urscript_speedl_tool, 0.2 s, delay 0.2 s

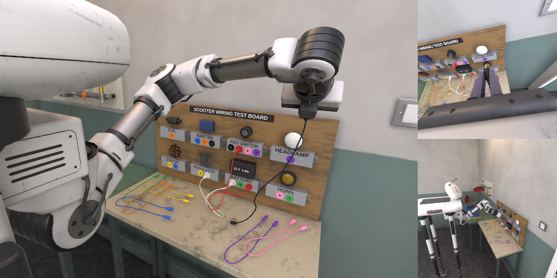R 249 91 527, 35 54 76, 91 0 -42, 11. Base. Camera 563, 1 30 95, 100 -3 0

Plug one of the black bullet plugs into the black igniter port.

speedl(in_tool([0.237, 0.001, -0.116, -0.01, 0.71, 0.02]), a=5)
rq_move(255)
set_base([0.000, 0.000, 0.00])
